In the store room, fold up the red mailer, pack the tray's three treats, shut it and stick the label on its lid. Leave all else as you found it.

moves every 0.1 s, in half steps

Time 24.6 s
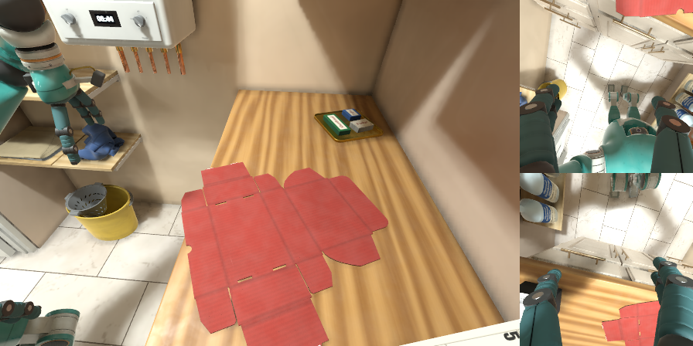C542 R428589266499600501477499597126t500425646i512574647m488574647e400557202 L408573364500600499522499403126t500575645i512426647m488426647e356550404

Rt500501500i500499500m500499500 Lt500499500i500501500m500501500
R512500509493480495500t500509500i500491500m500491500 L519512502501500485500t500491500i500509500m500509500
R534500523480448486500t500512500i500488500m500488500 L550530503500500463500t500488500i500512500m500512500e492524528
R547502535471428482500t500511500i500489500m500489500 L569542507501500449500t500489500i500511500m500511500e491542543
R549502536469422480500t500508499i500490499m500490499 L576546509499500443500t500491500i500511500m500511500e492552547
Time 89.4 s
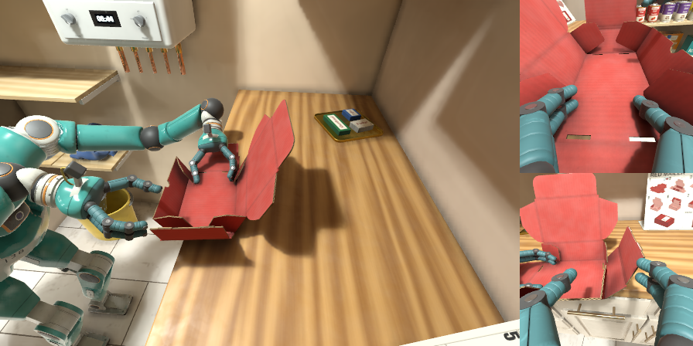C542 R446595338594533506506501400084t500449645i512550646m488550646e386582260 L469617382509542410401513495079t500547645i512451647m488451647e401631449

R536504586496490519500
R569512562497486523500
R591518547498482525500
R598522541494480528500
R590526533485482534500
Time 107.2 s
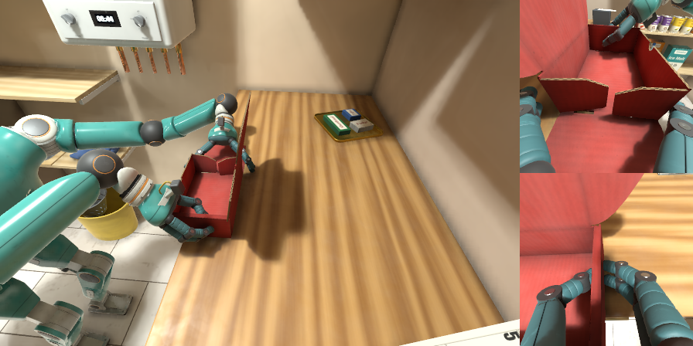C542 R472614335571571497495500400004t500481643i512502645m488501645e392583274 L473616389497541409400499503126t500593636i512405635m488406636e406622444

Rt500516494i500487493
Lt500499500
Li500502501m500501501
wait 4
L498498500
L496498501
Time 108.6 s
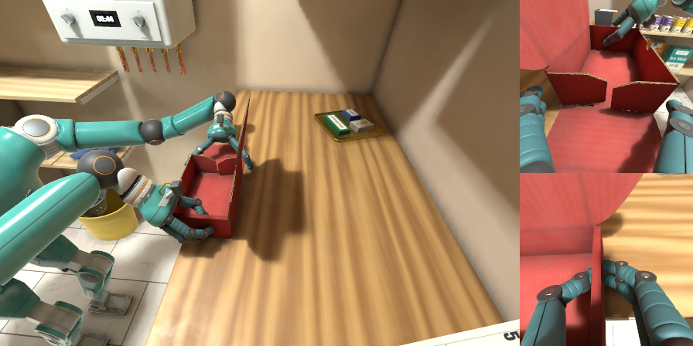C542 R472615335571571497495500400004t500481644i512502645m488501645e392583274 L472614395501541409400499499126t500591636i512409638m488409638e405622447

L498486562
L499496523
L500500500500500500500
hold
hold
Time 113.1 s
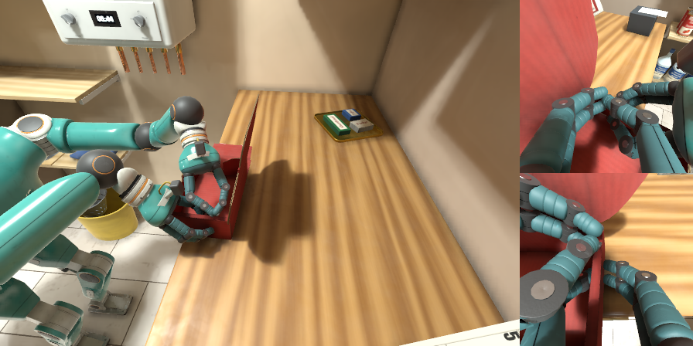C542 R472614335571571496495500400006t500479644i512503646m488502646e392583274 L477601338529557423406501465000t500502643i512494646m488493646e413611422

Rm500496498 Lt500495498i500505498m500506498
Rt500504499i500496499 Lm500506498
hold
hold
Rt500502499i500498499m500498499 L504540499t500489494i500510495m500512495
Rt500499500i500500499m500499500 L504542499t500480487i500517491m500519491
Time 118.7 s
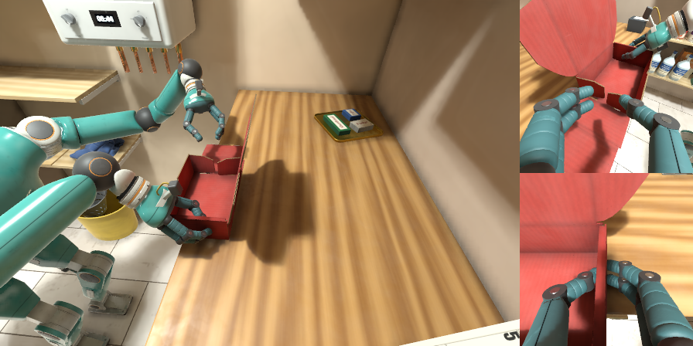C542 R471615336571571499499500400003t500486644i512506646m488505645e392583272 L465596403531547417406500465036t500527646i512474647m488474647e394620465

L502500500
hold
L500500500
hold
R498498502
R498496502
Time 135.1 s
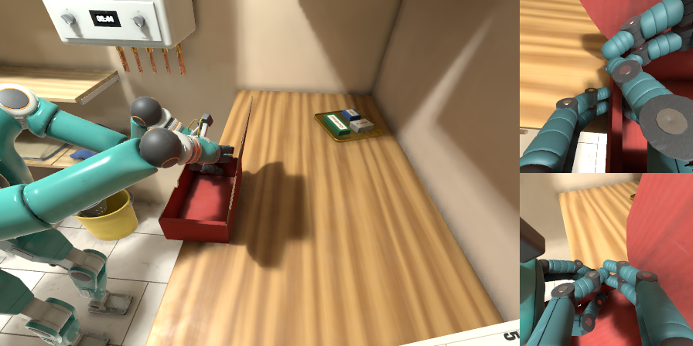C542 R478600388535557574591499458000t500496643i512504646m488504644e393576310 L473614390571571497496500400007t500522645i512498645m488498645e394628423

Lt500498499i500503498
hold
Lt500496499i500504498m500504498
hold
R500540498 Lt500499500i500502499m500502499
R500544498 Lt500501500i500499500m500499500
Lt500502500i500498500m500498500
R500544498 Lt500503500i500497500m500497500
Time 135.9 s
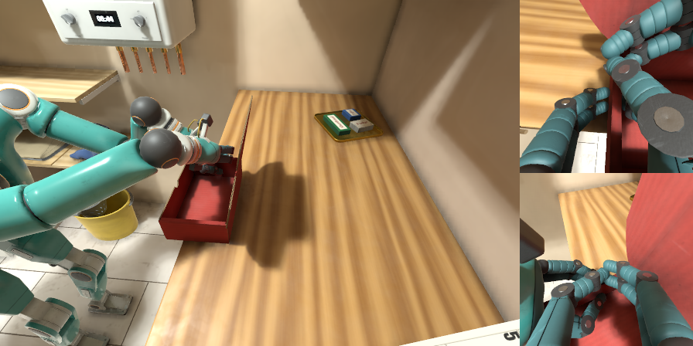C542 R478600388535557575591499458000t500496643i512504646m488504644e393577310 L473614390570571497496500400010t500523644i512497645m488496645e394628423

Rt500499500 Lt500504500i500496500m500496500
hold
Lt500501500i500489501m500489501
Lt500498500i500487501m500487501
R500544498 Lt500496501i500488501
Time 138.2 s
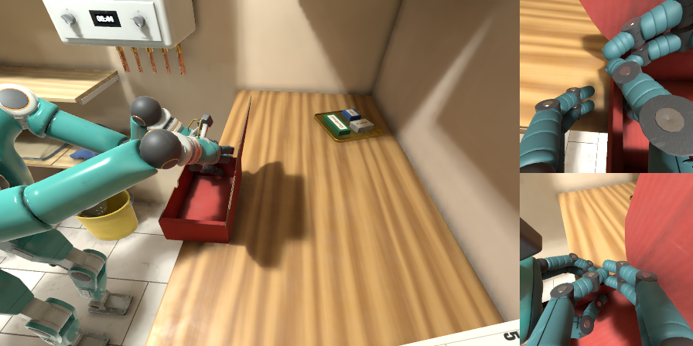C542 R478600388535556575591499458000t500495643i512503646m488503643e393577310 L473614390571571497496500400034t500526645i512475647m488475646e394628424

R500514498 Lt500495500i500505500m500505500
R498480490
R493466459497504505500 Li500505500
R485460423497506503500 L500498500t500501500i500505500m500505500
R480478404495504503500 Li500505500m500505500
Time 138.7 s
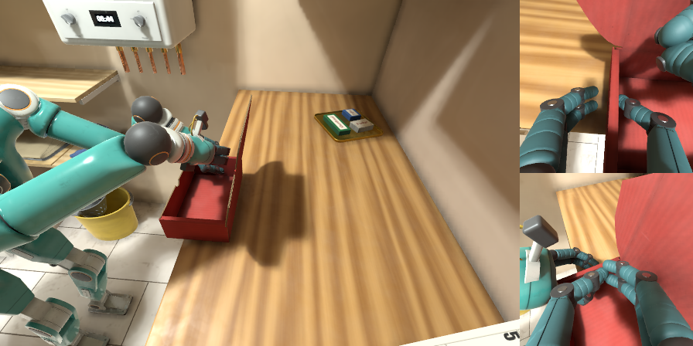C542 R476594377535561571590500456000t500495644i512503646m488506646e394574300 L474613390571571497496500400025t500523645i512481647m488481647e394628424

R484486403497502503500 Li500505500m500505500
R492498403498502502500 Li500505500m500505500
R496502402i500499500m500499500 Li500505500m500505500
R498506400 Li500505500m500505500
R498508400 Li500506500m500505500
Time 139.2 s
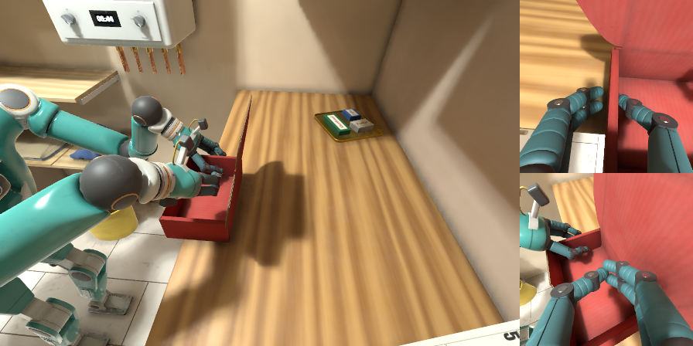C542 R475593348536562570589500455000t500495644i512503646m488505646e390576274 L474614390570571497496500400018t500524645i512489647m488489647e394628424

R499516404 Li500506500m500505500
R499522412 Li500506500m500505500
R500518445 Li500505500m500505500
Lt500497499i500503499m500502499
Rm500499500 Lt500486496i500509495m500509496
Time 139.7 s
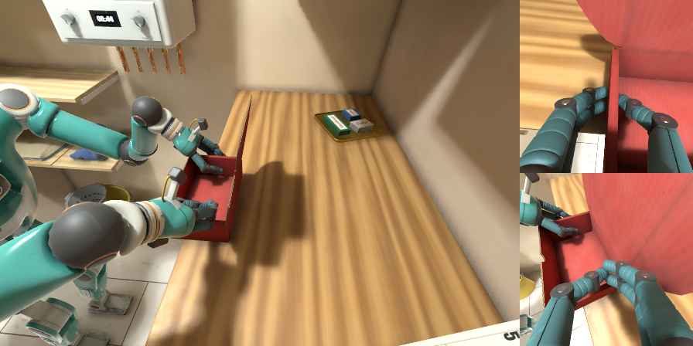C542 R475596336535562570589500455000t500495644i512503646m488505646e388578267 L474614390570571497496500400011t500523645i512495647m488494646e394628424

Rt500501500 Lt500475490i500517490m500516491
R500502500 Lt500471485i500522487m500521488
Rm500498499 Lt500474487
L498500498t500474487i500522488m500520489
L496500499
hold
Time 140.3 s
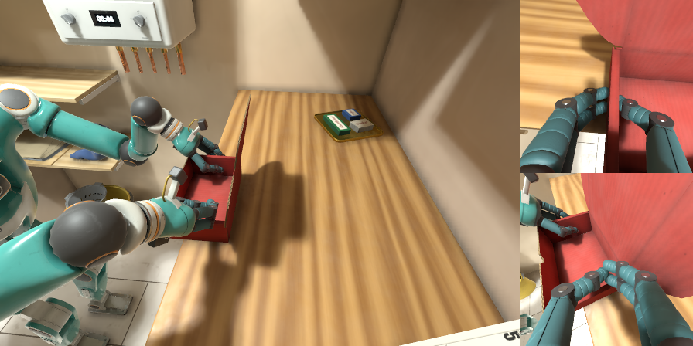C542 R475596336535562570589500455000t500495644i512503646m488504646e388578267 L473614390570571497496500400003t500517644i512497645m488497645e394628423

hold
hold
R497514505
R494526510
R495530507
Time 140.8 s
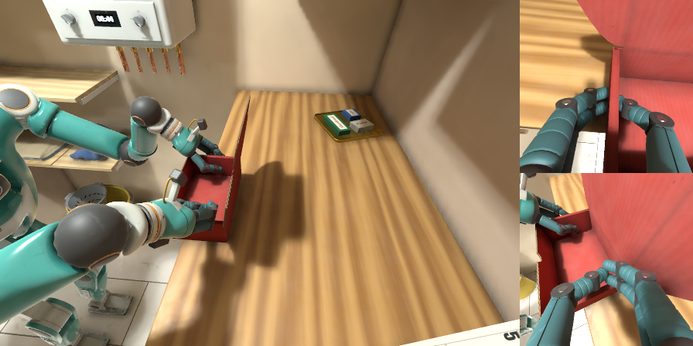C542 R475599337535562570589500455000t500495644i512503646m488504646e388580267 L473614390570571497496500400003t500517644i512497645m488497645e394628423

R498528502
R500530500
R500538498
R500538498
R501536496m500500501 L502502500
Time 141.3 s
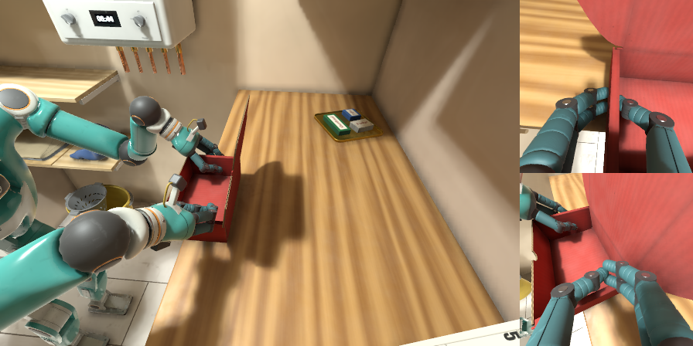C542 R474601338537560571589498455000t500495644i512503646m488503645e387582266 L473613390571571497496500400003t500518644i512498645m488497645e394628423

hold
hold
hold
hold
hold
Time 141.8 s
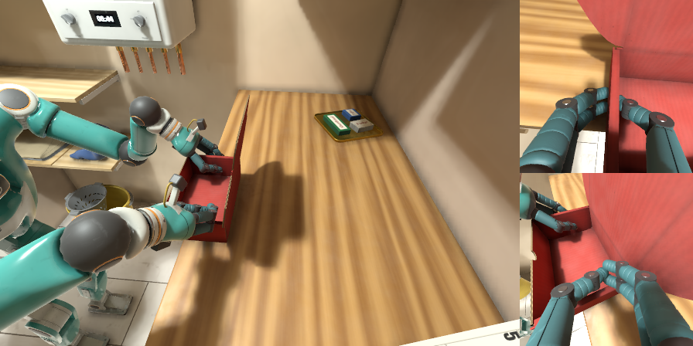C542 R474601338537560571589498455000t500495644i512503646m488502645e387582266 L473614390571571497496500400003t500518644i512498645m488497645e394628423

hold
hold
R501540494
R501544494
R501544494
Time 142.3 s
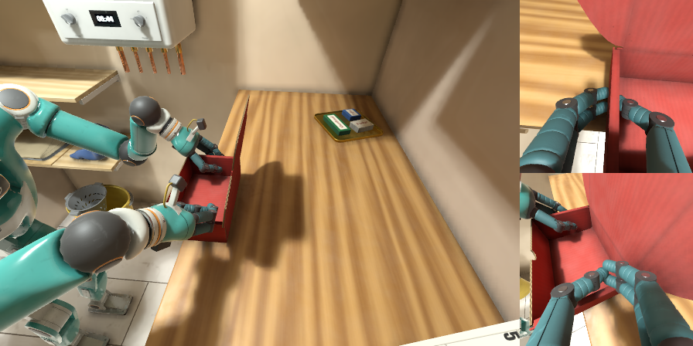C542 R474602338537560571589498455000t500495644i512503646m488502645e387583266 L473613390571571497496500400003t500518644i512498645m488497645e394628423

Rm500501501
R503544493
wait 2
R500522492
R500502492
R502484491
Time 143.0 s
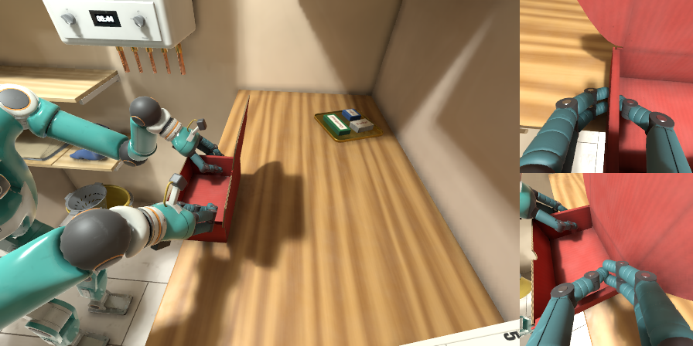C542 R474601338536562570590499456000t500495644i512503646m488503646e387582266 L473614390570571497496500400003t500518644i512498645m488497645e394628423

R501468494500506502500
R494468510498524502500
R488484527495544505500
R486494536495552505500
R486496538495554503500
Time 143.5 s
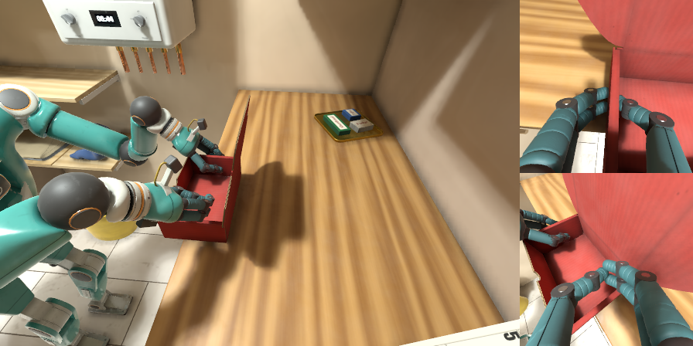C542 R473596341550565557575500434000t500495644i512503646m488504646e386574263 L473613390570571497496500400003t500518644i512498645m488497645e394628423

R487500544497556503500
R491506549498556502500
R494510555500556500500
R495510552502552500500
R497506533502532500500
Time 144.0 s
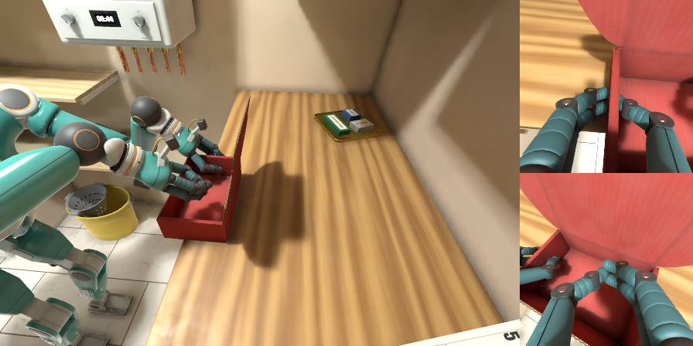C542 R470598354570567526535500406000t500495644i512503646m488504646e390566276 L473614390570571497496500400003t500518644i512498645m488497645e394628423

R500504510500514500500
hold
R500500500500500500500
hold
hold
R498500500
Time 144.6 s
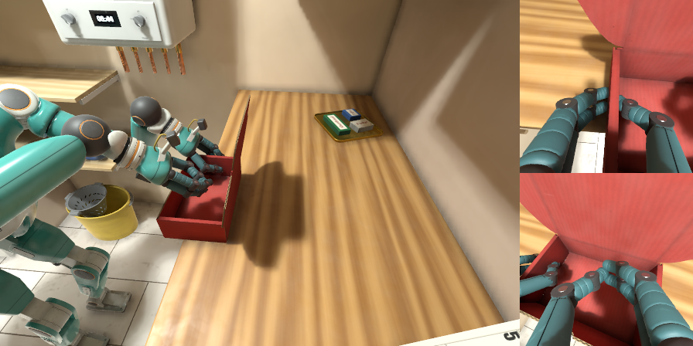C542 R470598355571567522529500404000t500495644i512503646m488504646e390565279 L473614390570571497496500400003t500518644i512498645m488497645e394628423

hold
hold
hold
B501502499
B505507497
B510515493
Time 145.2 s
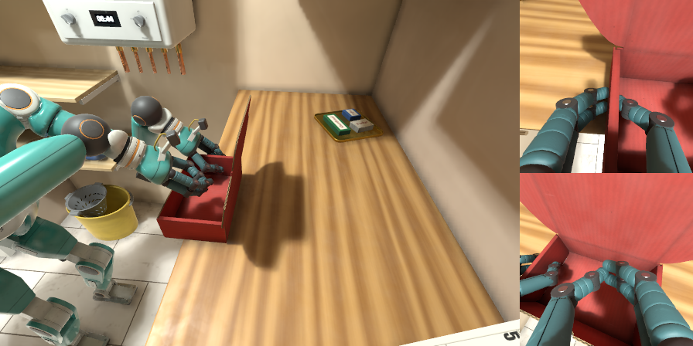C542 R471598356571567521529500404000t500495644i512503646m488504646e391565279 L474613390571571497495500400003t500518644i512498645m488497645e395628424

Rt500501500 B515522490
B518528487
B520531485
B522532485
B522531485
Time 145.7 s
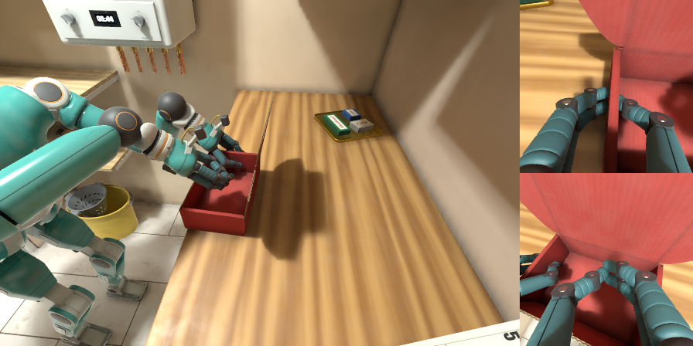C542 R483598361572567518524500403000t500495644i512503646m488504646e399565288 L489614396570571493490500400003t500518644i512498645m488497645e410628432

B520529486
R500500500 B516525488
B512519491
B507511495
hold
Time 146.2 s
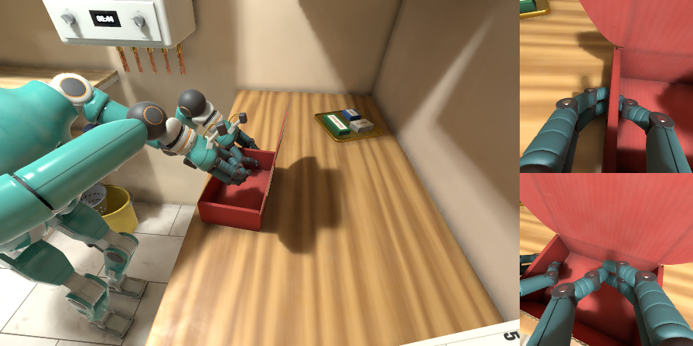C542 R492598364572567515521500402000t500495644i512503646m488504646e406565295 L499614399570571491487500401003t500518644i512498645m488497645e422628439

B500500500
B500501499
B501502499
B502503499
B503504498
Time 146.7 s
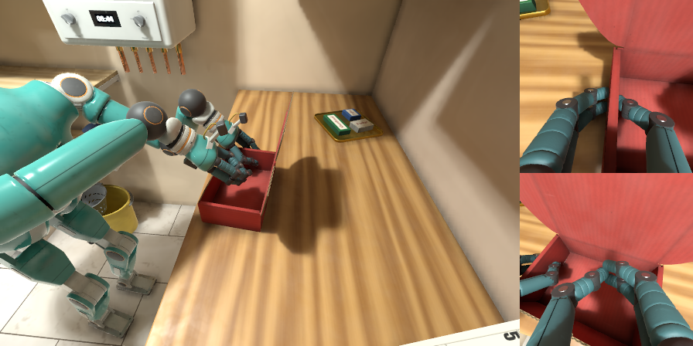C542 R492598364573567515520500402000t500495644i512503646m488504646e406565295 L499614399570571491487500401003t500518644i512498645m488497645e423628439

B503505498
B504505498
B504506497
B504507497
B504507497
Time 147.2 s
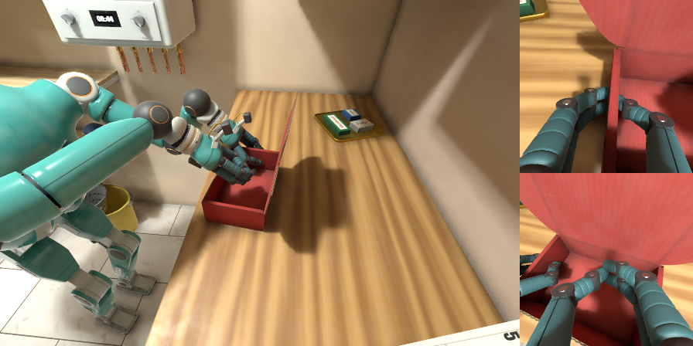C542 R495598365573567514519500402000t500495644i512503646m488504646e408565297 L502614400570571490485500401003t500518644i512498645m488497645e427628441

B505507497
B505508496
B506508496
B506508496
B506509496
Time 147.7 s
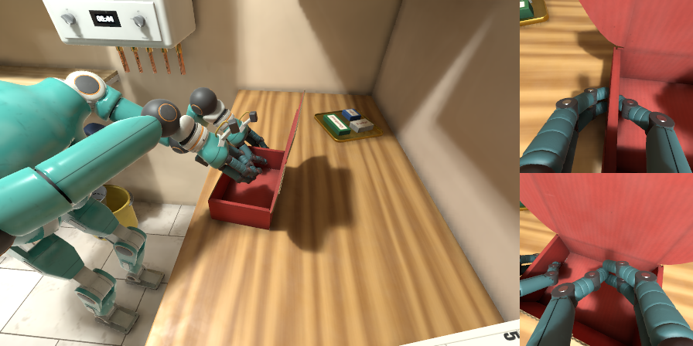C542 R498598366573567513518500402000t500495644i512503646m488504646e410565299 L506614400570571489484500401003t500518644i512498645m488497645e431628442

B506509496
B506509496
B506509495
B506509495
B506509496
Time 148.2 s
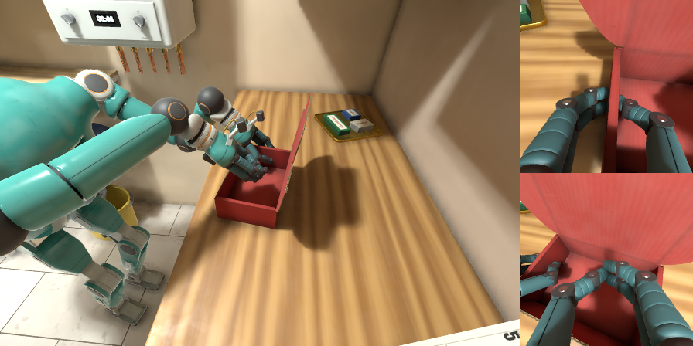C542 R502598367573567512516500401000t500495644i512503646m488504646e413565302 L510614401569571488482500402003t500518644i512498645m488497645e436628445

B505509496
B505509496
Rt500502499 B505509496
B506508496
B505507496
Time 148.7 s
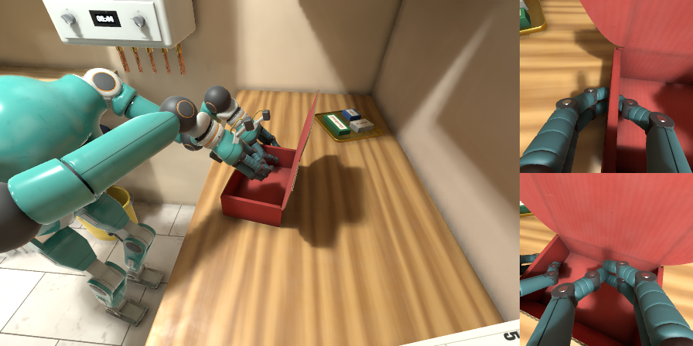C542 R506598369573567511515500401000t500495644i512503646m488504646e416565304 L514614402569571487481500402003t500518644i512498645m488497645e441628447

Rt500501500 B505507497
B504507497
B504506497
B503505498
B503504498
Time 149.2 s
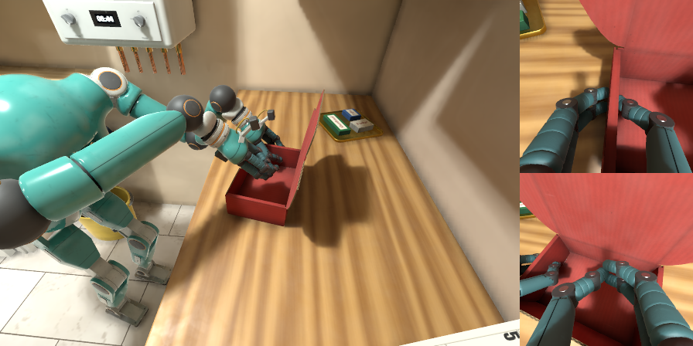C542 R509598369573567510514500401000t500495644i512503646m488504646e418565306 L517614403569571486480500402003t500518644i512498645m488497645e444628448

Li500521488m500521488 B503504498
B502503498
B501503499
B501502500
hold
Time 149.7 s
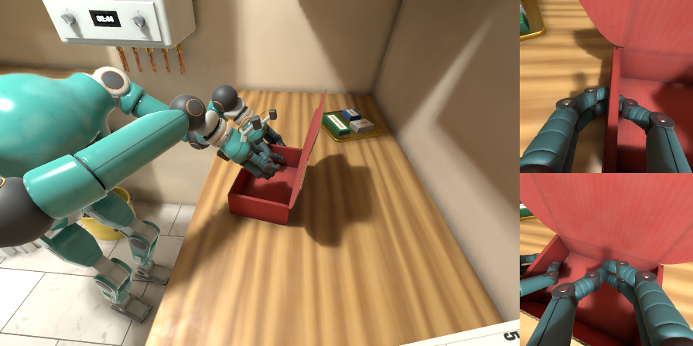C542 R510598370574567510513500401000t500495644i512503646m488504646e419565307 L519614404569571486480500402003t500518644i512498645m488497645e446628449

hold
hold
hold
hold
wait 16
R500504500 L500504500
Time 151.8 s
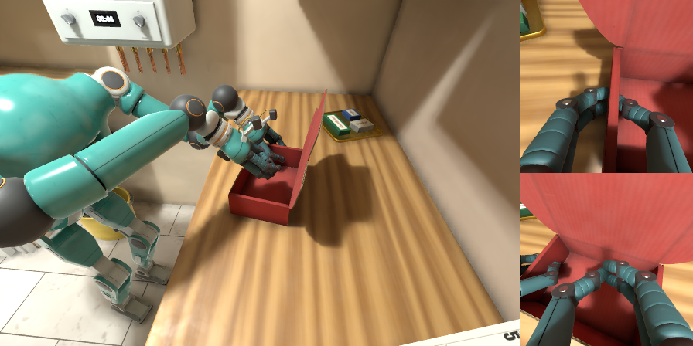C542 R510598370574567510513500401000t500495644i512503646m488504646e419565307 L519614403569571486480500402003t500518644i512498645m488497645e446628449

Re498496500 Le493496504
R500504500e497488503 L500504500e485488507
Re495480503 Le479482509
Re493480506 Le477480509
R500502500e493478506 L500502500e477478509
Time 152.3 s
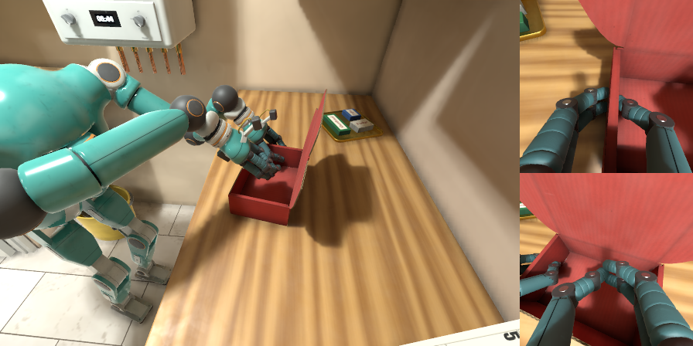C542 R510598370574567510513500401000t500495644i512503646m488504646e418562308 L519614403569571486480500402003t500518644i512498645m488497645e442625451

R502498500e493482506 L500500500e481480506
R500498498e495488505 L498498500e486486503
hold
R500500500 L500500500
hold
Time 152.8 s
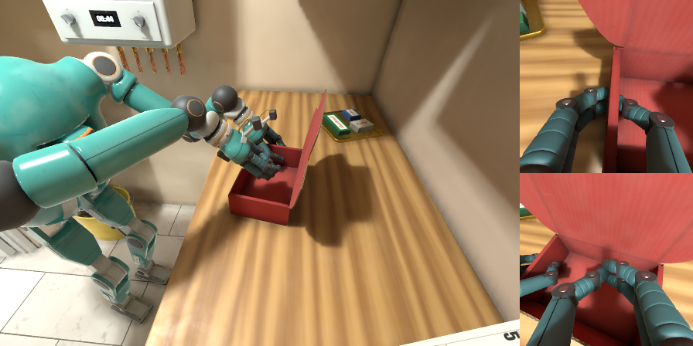C542 R510598370573567510513500401000t500495644i512503646m488504646e417559309 L518614403569571486480500402003t500518644i512498645m488497645e439622452

hold
R500498500
hold
Le512484528
L502498500e525466556
Le529456563
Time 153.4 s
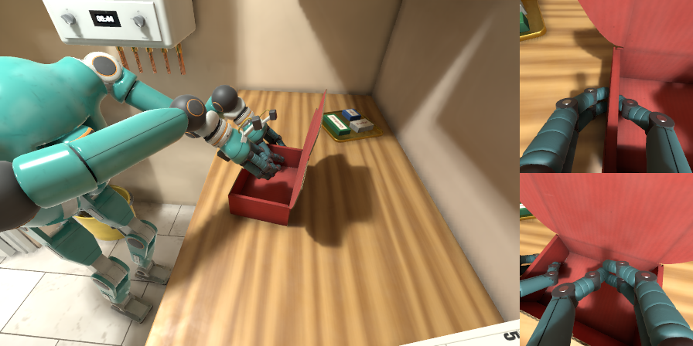C542 R510598370573567510513500401000t500495644i512503646m488504646e417559309 L519614403569571486480500402003t500518644i512498645m488497645e442619457

Le526450560
Le523446556
Le522442552
Le521438549
Le518434543
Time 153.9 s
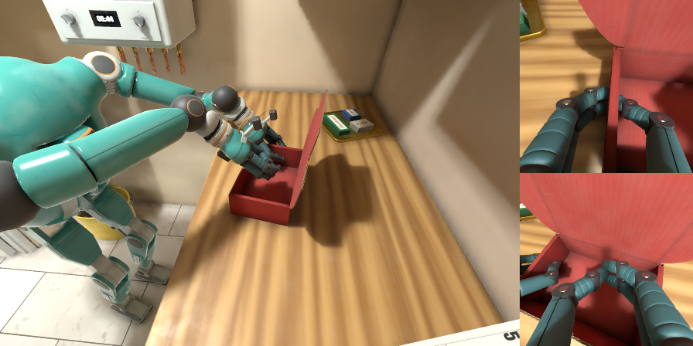C542 R510598370573567510513500401000t500495644i512503646m488504646e417559309 L519614403569571486480501402003t500518644i512498645m488497645e448604472

Le515432538
L500500498e514430534
Le512430528
Le509430523
Le506432517
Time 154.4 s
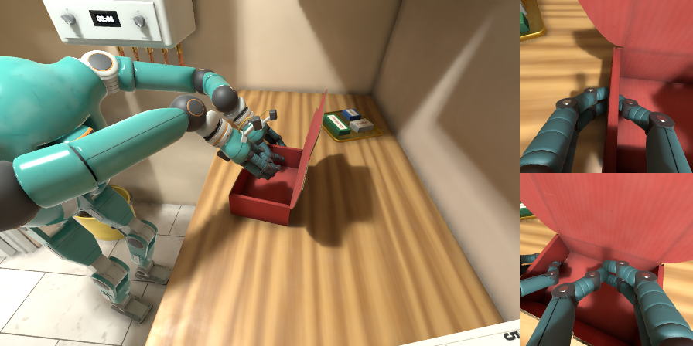C542 R510598370573567510513500401000t500495644i512503646m488504646e417559309 L519614403569571486480500402003t500518644i512498645m488497645e451585480

L498500500e505440513
Le502466508
hold
hold
hold
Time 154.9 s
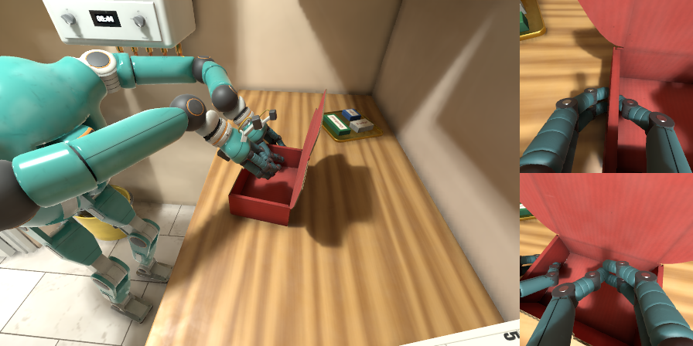C542 R510598370573567510513500401000t500495644i512503646m488504646e416559309 L519614403569571486480500402003t500518644i512498645m488497645e451578481

hold
B501502499
B506508497
L502500502 B513516493
B520523490
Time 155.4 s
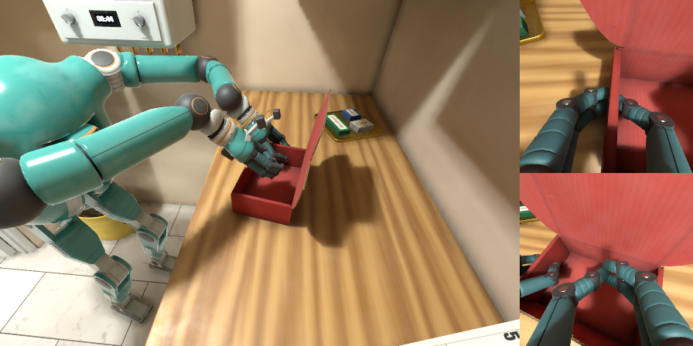C542 R513598370574567509512500401000t500495644i512503646m488504646e419559310 L523613404569571485479501402003t500518644i512498645m488497645e456578483

B523528488
B524529488
B521526489
B517520491
B510512494
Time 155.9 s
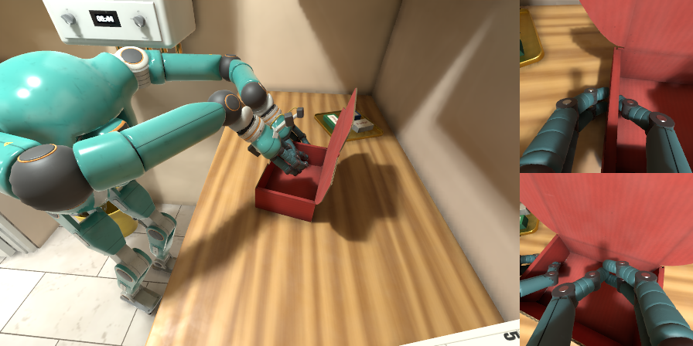C542 R528598374574567506508500400000t500495644i512503646m488504646e430559317 L538614407568571482475500403003t500518644i512498645m488497645e474577488

hold
hold
hold
hold
hold
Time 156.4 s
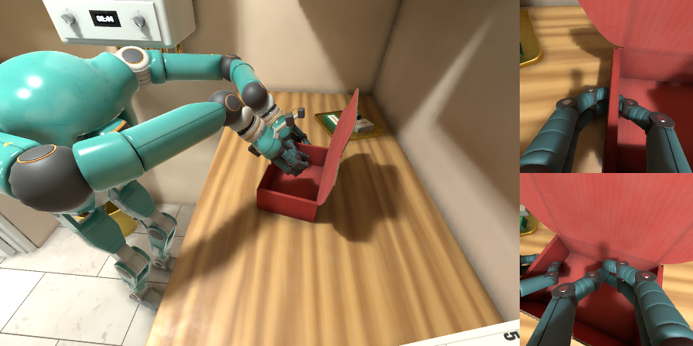C542 R527598373574567506508500400000t500495644i512503646m488504646e431559317 L538614406568571482475500403003t500518644i512498645m488497645e475578488

hold
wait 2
R498500500 L496500501 B501500500
R492500502 L492500502 B503500500
R486500503 L488500503 B506500501
R482502504 L484500504 B509500501
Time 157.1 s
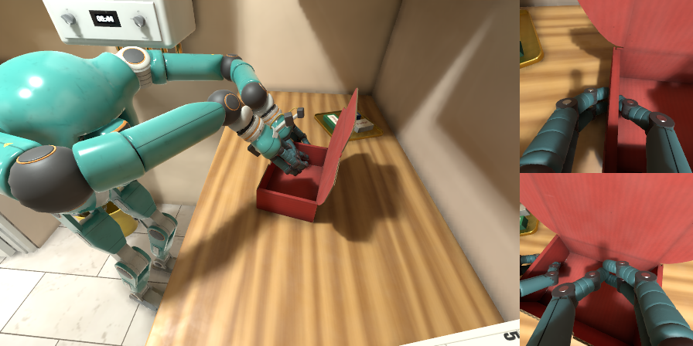C542 R527598373574567506508500400000t500495644i512503646m488504646e432559316 L538614406568571483475500403003t500518644i512498645m488497645e476578488

R481502506 L480500504 B512500501
R477502505 L477500505 B514500501
R475500506 L473500506 B514500501
R473500508500502500500 L473500506500502500500 B514501501
R471500509 L471500509 B515501501
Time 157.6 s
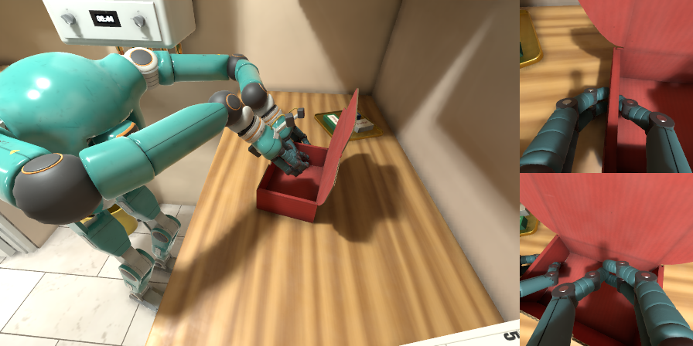C542 R527598373574567506508500400000t500495644i512503646m488504646e439558310 L538614406569571482474501403003t500518644i512498645m488497645e483578490

R473500508 L473500508 B514500501
R477502505 L477502505 B513500501
R479500505 L478500503 B511500501
R483498506 L483500506 B509500501
R489500505 L489500505e499492504 B506500501
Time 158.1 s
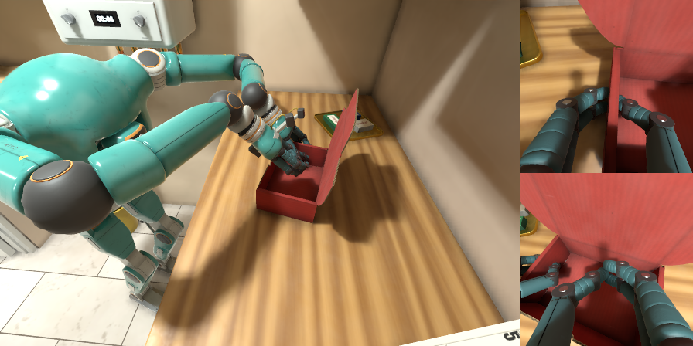C542 R527598373574567506508500400000t500495644i512503646m488504646e443558307 L538614406568571482475501403003t500518644i512498645m488497645e486578490

R494500501
hold
hold
hold
R500500500
hold
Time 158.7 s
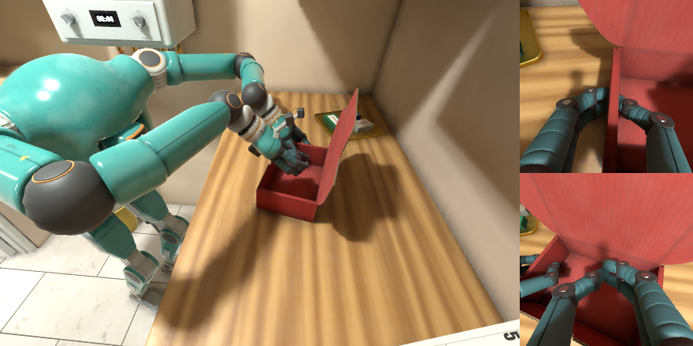C542 R527598373574567506508500400000t500495644i512503646m488504646e443558307 L538614406568571483475501403003t500518644i512498645m488497645e487577490

hold
R502500500 Lt500487495i500511495m500511494
L502494500t500499500i500501500m500501500
L498462498500504500500t500501500i500499500m500499500
L494428499496508501500t500502500i500497500m500497500
L498424509479516507500t500503499i500496499m500497499
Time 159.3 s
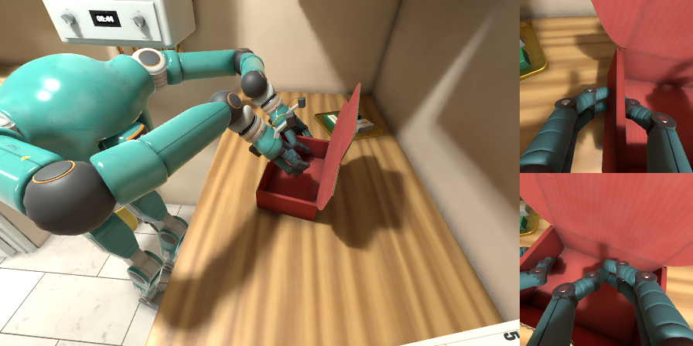C542 R527598373574567506508500400000t500495644i512503646m488504646e443558307 L537602406566571474469494405010t500522644i512495646m488494645e485572494

L506440519462524515500t500508500i500487500m500487500
L515454531447532520500t500514500i500480500m500477500e441474600
L520458534438534524500t500515501i500482501m500479501e435490595
L500498500498500500500t500506501i500488501m500488501
Lt500498501i500494501m500497501
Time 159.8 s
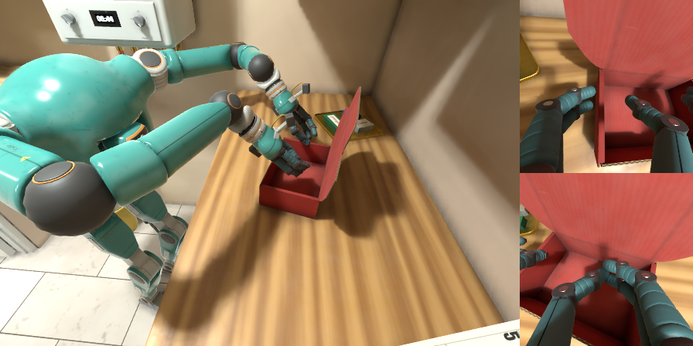C542 R527598373574567506508500400000t500495644i512503646m488504646e443558307 L538599407561570463463483409044t500535645i512476646m488473646e482571500

L501500504500500500500t500493500
Lt500493500
Lm500501500
R492494494511502495500t500499500i500501500m500501500 L500492498t500506500i500491500m500492500
R479484470538506485500t500488502i500513501m500512501 L500472492t500516500i500482500m500483500
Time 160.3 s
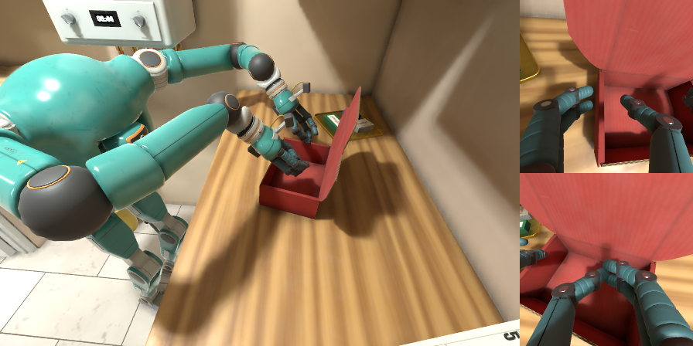C542 R526597372576565509507506400000t500495644i512504646m488505646e443558305 L538598407561570463463483409043t500531645i512471647m488471647e482570500

R468476448562510476500t500476502i500522501m500522501 L493464477504502499500t500524500i500475500m500476500
R507506515485498505500t500466501i500534500m500527501 L498500502500500500500t500520500i500479500m500479500
Ri500526500m500526500
Ri500518499m500518499 L504504507
hold
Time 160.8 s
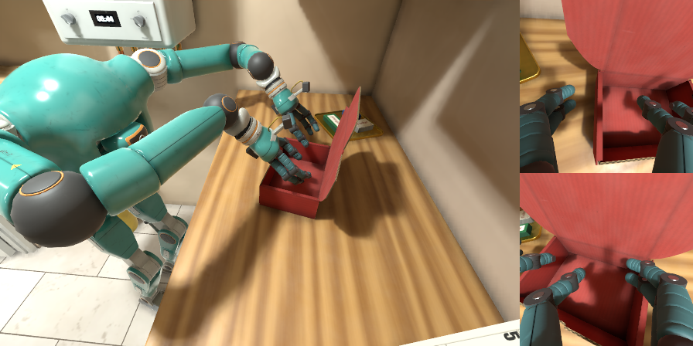C542 R526597372576565509507506400061t500460646i512538647m488538647e442559304 L538597407561570463463483408089t500554645i512447647m488447647e482570500

L502502502
R497496497509500496500 L503502503
R483484471538506485500
R472474447565510479500 L501500504
R507504515489498505500
